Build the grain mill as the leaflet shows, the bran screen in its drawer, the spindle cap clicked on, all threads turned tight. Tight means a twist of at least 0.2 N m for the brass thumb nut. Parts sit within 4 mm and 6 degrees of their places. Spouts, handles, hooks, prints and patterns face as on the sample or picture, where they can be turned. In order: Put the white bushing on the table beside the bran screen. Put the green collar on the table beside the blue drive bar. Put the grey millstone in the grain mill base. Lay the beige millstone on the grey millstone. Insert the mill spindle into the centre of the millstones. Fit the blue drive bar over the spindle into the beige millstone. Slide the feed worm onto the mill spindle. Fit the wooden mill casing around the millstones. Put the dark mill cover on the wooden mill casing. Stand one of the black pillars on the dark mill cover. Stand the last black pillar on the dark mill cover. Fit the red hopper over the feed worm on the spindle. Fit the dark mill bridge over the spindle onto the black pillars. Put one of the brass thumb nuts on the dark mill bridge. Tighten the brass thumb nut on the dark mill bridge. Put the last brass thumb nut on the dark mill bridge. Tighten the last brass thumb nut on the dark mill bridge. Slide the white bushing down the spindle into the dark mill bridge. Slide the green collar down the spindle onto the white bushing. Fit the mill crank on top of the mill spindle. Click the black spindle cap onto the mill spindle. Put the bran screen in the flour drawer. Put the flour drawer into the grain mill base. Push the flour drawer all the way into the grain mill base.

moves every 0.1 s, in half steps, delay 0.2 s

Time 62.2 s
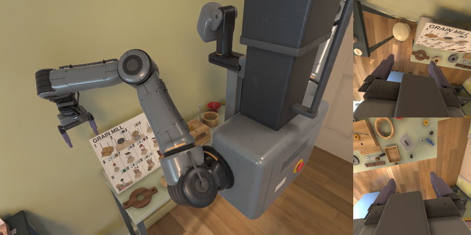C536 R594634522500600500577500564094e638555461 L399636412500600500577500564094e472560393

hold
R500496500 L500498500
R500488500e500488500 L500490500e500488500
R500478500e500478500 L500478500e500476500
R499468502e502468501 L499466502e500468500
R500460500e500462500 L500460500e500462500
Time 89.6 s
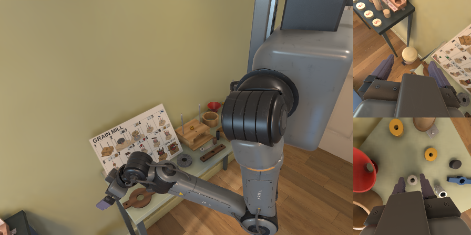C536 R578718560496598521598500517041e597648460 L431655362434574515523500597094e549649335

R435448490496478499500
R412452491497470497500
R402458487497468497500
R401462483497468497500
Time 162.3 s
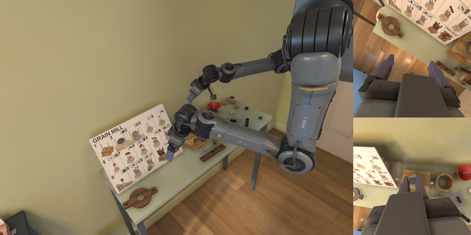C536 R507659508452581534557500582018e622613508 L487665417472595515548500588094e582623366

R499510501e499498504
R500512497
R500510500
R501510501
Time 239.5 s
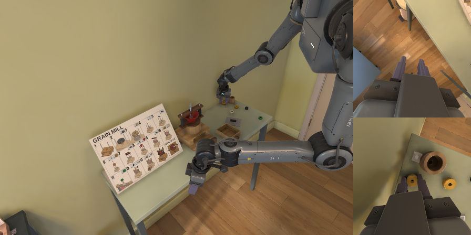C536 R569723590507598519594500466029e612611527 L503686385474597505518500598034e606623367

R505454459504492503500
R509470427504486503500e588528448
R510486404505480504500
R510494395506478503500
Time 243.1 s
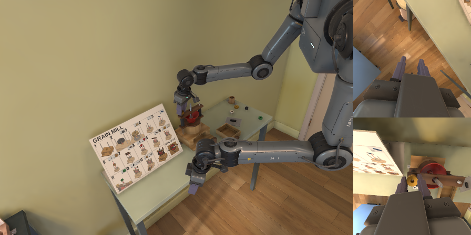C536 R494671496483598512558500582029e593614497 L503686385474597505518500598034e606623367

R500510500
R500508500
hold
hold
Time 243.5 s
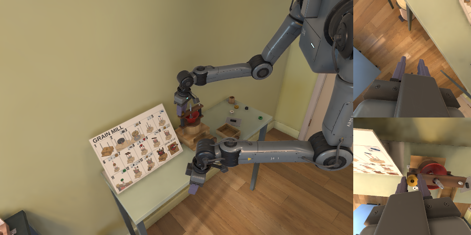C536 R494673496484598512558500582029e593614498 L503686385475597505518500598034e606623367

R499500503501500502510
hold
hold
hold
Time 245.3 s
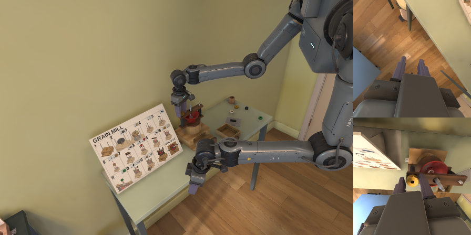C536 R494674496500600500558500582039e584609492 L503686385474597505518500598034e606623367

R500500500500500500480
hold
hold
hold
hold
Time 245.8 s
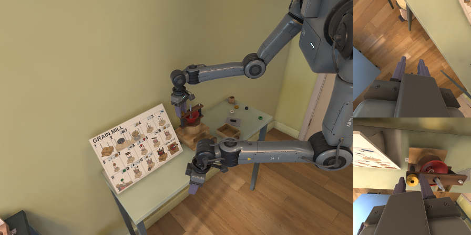C536 R494674496500600500558500582038e583609492 L503686385474597505518500598034e606623367

hold
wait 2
R498500501500518500500
R498500501500540500500
R498500501500566500500
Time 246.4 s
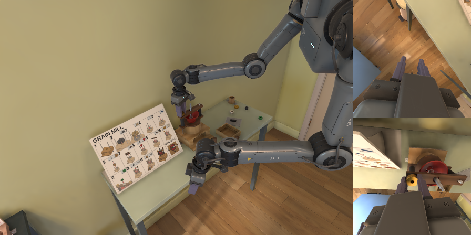C536 R495674496500600500559500581029e584609492 L503686385474597505518500598034e606623367

R498500501500590500500
R500500500500602500500
R500500500500604500500
R500500500500604500500
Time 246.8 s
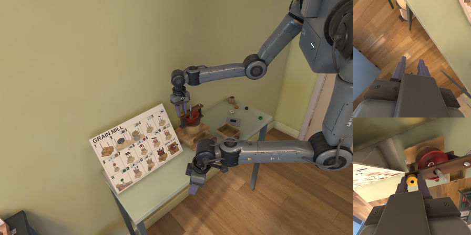C536 R494674496500600500593500536029e584610490 L503686385474597505518500598034e606623367

R500500500500604500500
R500500500500602500500e494494489
R500500500500602500500
R500500500500602500500
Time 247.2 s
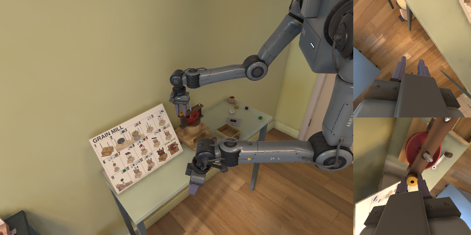C536 R494674496500600500591500458029e583609487 L503686385474597505518500598034e606623367

R500500500500602500500
R500500500500602500500
R500500500500602500500e480484484
R500500500500602500500
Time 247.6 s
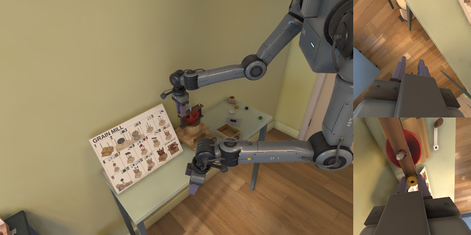C536 R494674496500600500534500406029e579606483 L503686385474597505518500598034e606623367

R500500500500604500500
R500500500500604500500
R500500500500598500500e475476479
R499500498500574500500
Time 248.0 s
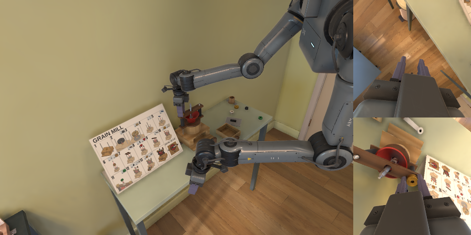C536 R494674496500600500457500410029e573601479 L503686385474597505518500598034e606623367

R499500498500548500500
R499500498500524500500
R499500498500508500500
hold
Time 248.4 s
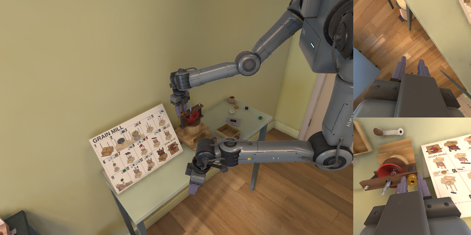C536 R494674496500600500419500442029e571598476 L503686385474597505518500598034e606623367

hold
R499500498500474500510
R499500498500446500500
R499500498500420500500e523524517
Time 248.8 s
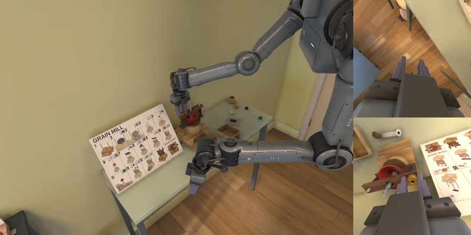C536 R494674496500600500419500441029e571598477 L503686385474597505518500598034e606623367

R499500498500400500500
R500500500500392500500
R501500502500392500500
R501500502500392500500
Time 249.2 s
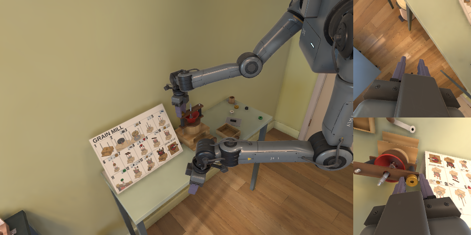C536 R494674496500600500472500404039e576603481 L503686385474597505518500598034e606623367

R500502500500392500500
R500500500498394501500
R500500500498394501500
R501500502500392500500
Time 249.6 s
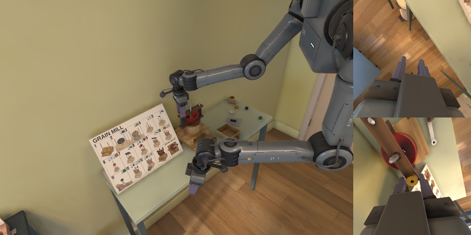C536 R494674496500600501553500415039e581607485 L503686385474597505518500598034e606623367

R500500500500392500500
R500500500498392501500
R498500501498394501500
R500500500500394500500
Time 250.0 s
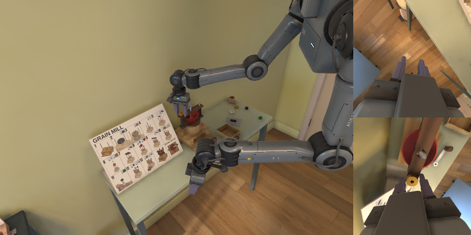C536 R494674496500600500598500482039e584609488 L503686385474597505518500598034e606623367

R500500500500392500500
R500500500500392500500e493494520
R500500500500392500500
R500500500499394498500
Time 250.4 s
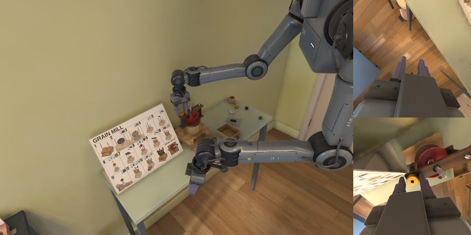C536 R494674496500600500580500561039e584609492 L503686385474597505518500598034e606623367

R500500500499392498500
R498500501500392500500
R498500501500392500500
R500500500499394498500
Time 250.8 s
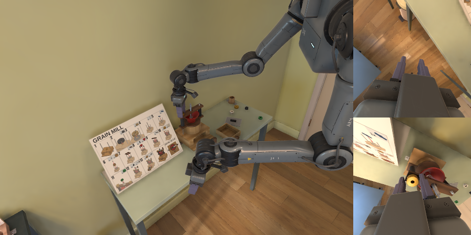C536 R494674496500600501508499600039e581606496 L503686385474597505518500598034e606623367

R499498498499394498500
R500498500500392500500
R500500500500392500500
R500500500499394498500
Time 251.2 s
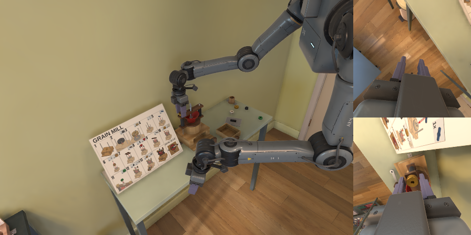C536 R494674496500600501432499573039e575601502 L503686385474597505518500598034e606623367

R500500500499392498500
R500500500500392500500
R500500500500394500500
R500500500499392498500
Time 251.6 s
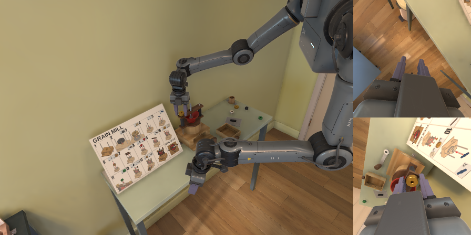C536 R494674496500600501400500499039e570594507 L503686385474597505518500598034e606623367

R500498500499392498500
R500498500500392500500
R500500500500392500500
R500500500500392500500
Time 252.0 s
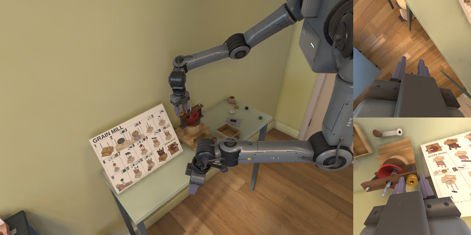C536 R494674496500600500434500425039e566589510 L503686385474597505518500598034e606623367

R499500498498396501500
R500500500499414498500
R500500500500440500480
R499500498500490500500
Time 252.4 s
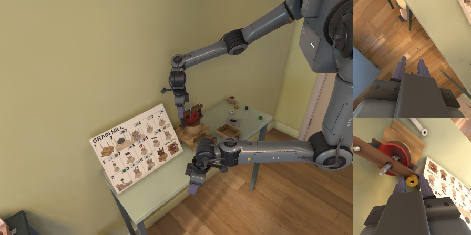C536 R494674496500600500507500400039e564585511 L503686385474597505518500598034e606623367

R501500502500540500500
R500500500500578500500e511518494
R500500500500600500500
R500500500500608500500
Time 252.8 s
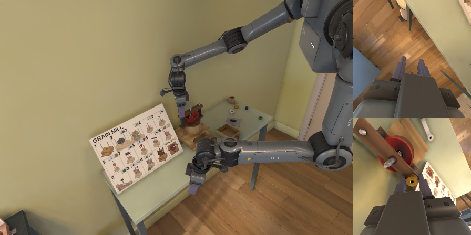C536 R494674496500600500502500400029e565586511 L503686385474597505518500598034e606623367

R499500498500608500500
R499500498500608500500
R499500498500608500500
R499500498500608500500
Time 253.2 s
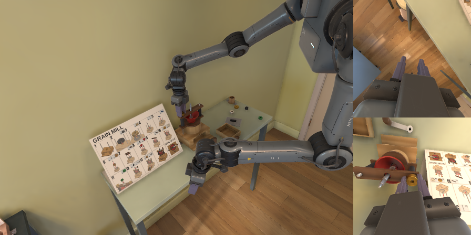C536 R494674496500600500428500430028e567590509 L503686385474597505518500598034e606623367

R499500498500610500500e521530484
R499500498500608500500
R499500498500608500500
R499500498500608500500
